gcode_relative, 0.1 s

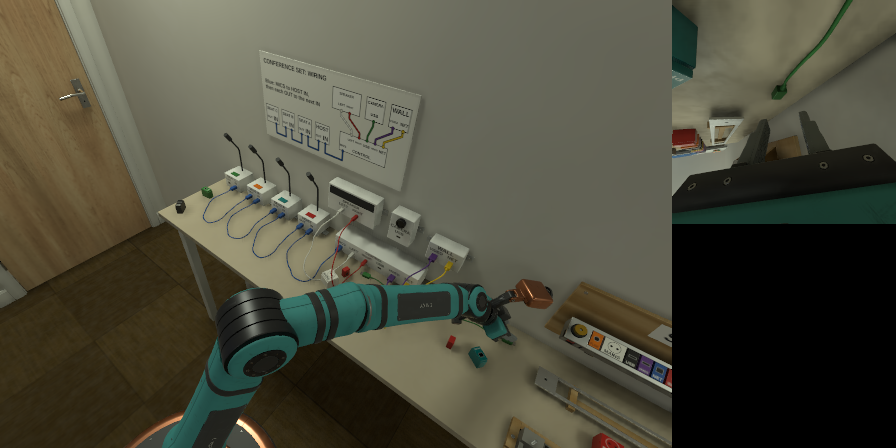R 920 -352 63, 58 -49 -64, 65 76 0, 42. Base. Camera 180 -367 880, 53 54 -65, 74 -67 5

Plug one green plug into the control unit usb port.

G91 G1 X0.2 Y-0.2 Z-0.3
